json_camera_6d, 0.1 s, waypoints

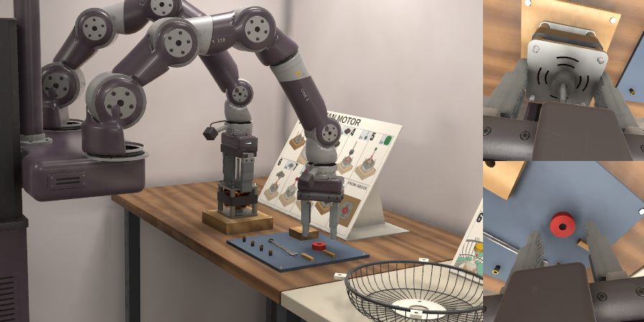R 171 155 1663, -1 98 18, 96 6 -27, 50. L -9 55 1855, -2 98 18, 49 17 -86, 75. Base. Camera 493, 2 -98 -18
{"right": {"position": [0.171, 0.155, 1.663], "rotation": [0.273, -0.168, 0.947, 0.962, 0.059, -0.267], "gripper": 0.050}, "left": {"position": [-0.009, 0.055, 1.855], "rotation": [0.873, -0.072, 0.483, 0.488, 0.171, -0.856], "gripper": 0.075}, "base": [0.000, 0.000, 0.000]}

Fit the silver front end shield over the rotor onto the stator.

{"right": {"position": [0.171, 0.155, 1.662], "rotation": [0.273, -0.168, 0.947, 0.962, 0.059, -0.267], "gripper": 0.050}, "left": {"position": [-0.010, 0.055, 1.855], "rotation": [0.873, -0.073, 0.483, 0.488, 0.171, -0.856], "gripper": 0.065}, "base": [0.000, 0.000, 0.000]}
